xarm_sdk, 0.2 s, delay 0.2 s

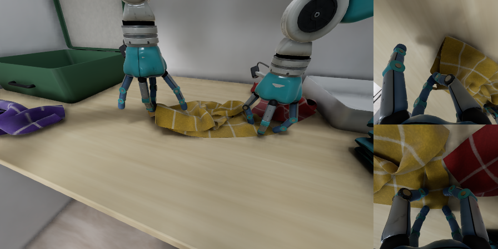R 445 -182 813, 0 0 -100, -52 -85 0, 42, tips 0 -28 123, 28 0 123, 0 28 123, -28 0 123. L 448 95 859, 1 0 -100, 100 1 1, 0, tips 0 1 122, 76 0 122, 0 -7 123, -75 0 122. Base. Head 2 36. Camera 165 3 1012, 81 3 -59, 4 -100 0
right.set_servo_cartesian([445.3, -181.6, 812.8, 179.9, -0.2, -31.3])
right.set_gripper_position(284)
right.move_thumb(0.0, -27.5, 122.8)
right.move_index(27.7, 0.0, 123.0)
right.move_middle(0.0, 28.0, 123.1)
right.move_ring(-27.7, 0.0, 122.7)
left.set_servo_cartesian([448.0, 95.2, 859.4, 179.7, -0.2, 90.3])
left.set_gripper_position(0)
left.move_thumb(0.0, 0.6, 122.4)
left.move_index(75.5, 0.0, 122.2)
left.move_middle(0.0, -7.0, 123.0)
left.move_ring(-75.2, 0.0, 122.1)
base.move(0.0, 0.0, 0.0)
head.move(2.0, 36.0)

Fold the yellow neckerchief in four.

right.set_servo_cartesian([445.4, -181.6, 811.6, 180.0, -0.2, -31.3])
right.set_gripper_position(196)
right.move_thumb(0.0, -21.1, 122.8)
right.move_index(20.1, 0.0, 123.0)
right.move_middle(0.0, 20.3, 123.0)
right.move_ring(-21.7, 0.0, 122.7)
left.set_servo_cartesian([448.1, 95.1, 859.3, 179.7, -0.2, 90.3])
left.move_thumb(0.0, -25.6, 100.0)
left.move_index(75.5, 0.0, 122.3)
left.move_middle(0.0, 29.5, 88.4)
left.move_ring(-75.1, 0.0, 122.1)
